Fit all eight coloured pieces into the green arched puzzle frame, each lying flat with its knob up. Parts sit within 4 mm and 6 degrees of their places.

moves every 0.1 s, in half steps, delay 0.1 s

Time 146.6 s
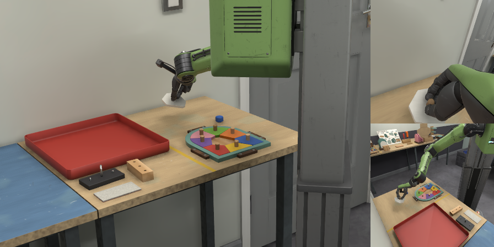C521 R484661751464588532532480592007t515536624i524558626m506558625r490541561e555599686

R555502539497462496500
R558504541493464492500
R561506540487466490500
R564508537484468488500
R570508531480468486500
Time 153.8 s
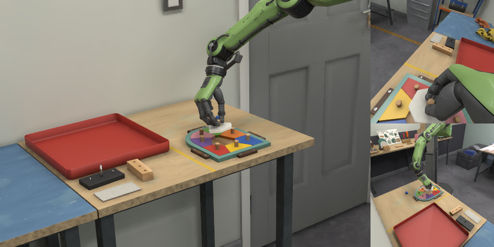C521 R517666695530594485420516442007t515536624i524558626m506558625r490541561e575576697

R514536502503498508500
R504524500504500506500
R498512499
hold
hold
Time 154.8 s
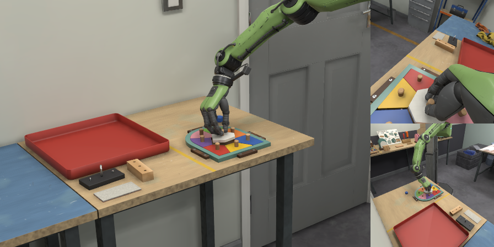C521 R519674696523596486420511441007t515536624i524558626m506558625r490541561e578581699

R503510499503500504500
R500510500501500503500
R497508501501502503500
R500506500501502503500
R501504498501500503500
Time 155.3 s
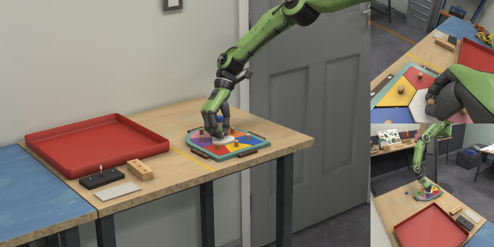C521 R519676696520597488419509442007t515536624i524558626m506558625r490541561e579582700

R503506499t500502500
Rt500501500i500499500
Rt500499500i500501500m500501500
Rt500498500i500502500m500503500
Rt500497500i500504500m500504500
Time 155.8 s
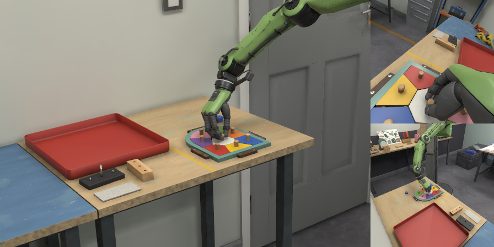C521 R519677696519597488419509442009t514534625i524558626m506559625r490541561e580583700

Ri500503500
Ri500503500m500501500r500499502
Rr500499503
Rt501499500r500499503
Rr500500502
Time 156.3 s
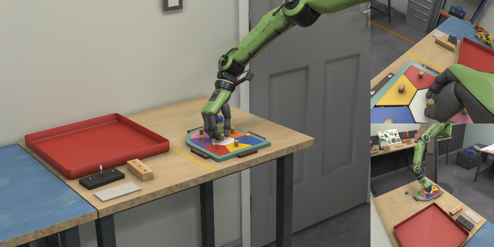C521 R519677696519597488419509442015t514532625i524563626m506562625r490540564e580582700

Rr500500502
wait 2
R500484500498500495500t500492500i500508500m500508500
R498466499495498491500t500491500i500509500m500510500
R492448503494496489500
R488434507494496489500
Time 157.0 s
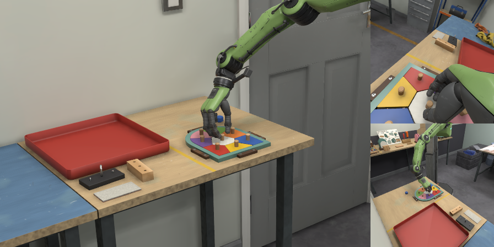C521 R519674696522596486420510441028t515525625i524569626m506569625r490540566e579581699

R482422509494494490500
R481418511493494492500t500499500
R484428510494494495500
R488442507495496497500
R491458505496496498500
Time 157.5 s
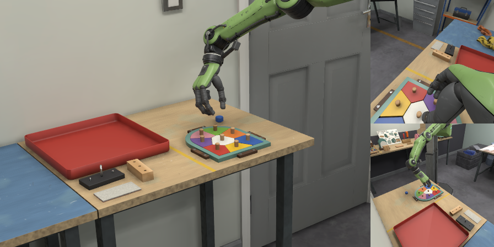C521 R515655699531594482424513437035t515522625i524572626m506572625r490540566e574576696

R496472503
R499486502498498499500
hold
hold
hold
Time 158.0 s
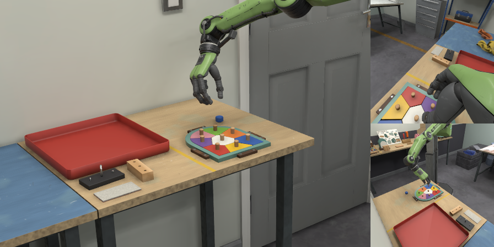C521 R514648700532593481425512435035t515522625i524572626m506572625r490540566e573575695

hold
hold
hold
hold
hold
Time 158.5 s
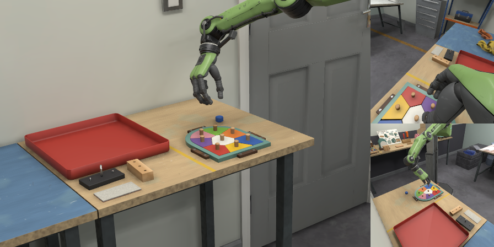C521 R514648700532593481425512435035t515522625i524572626m506572625r490540566e573575695

hold
hold
hold
hold
hold
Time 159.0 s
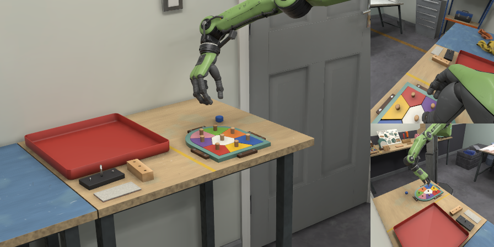C521 R514648700532593481425512435035t515522625i524572626m506572625r490540566e573575695

done
